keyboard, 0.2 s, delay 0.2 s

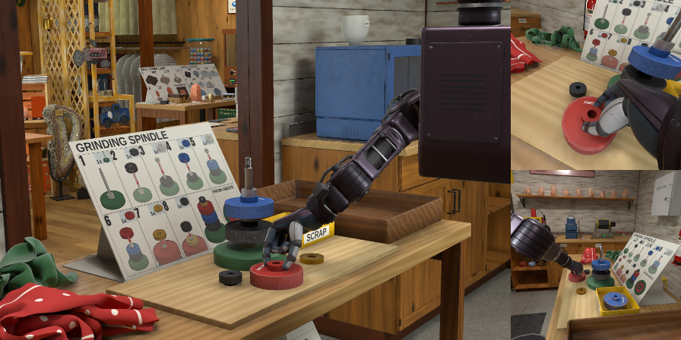R 35 416 1383, -31 87 -40, -79 0 61, 18, tips 13 18 105, 12 61 106, 5 36 63, -8 34 56, -18 33 50. Base. Camera 1325, 0 17 99, 100 2 0

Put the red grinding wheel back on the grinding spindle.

> r7 x17 thumb 0 1 -1 index 0 -1 0 middle 0 0 -1 ring 0 0 -1 little 0 0 -2
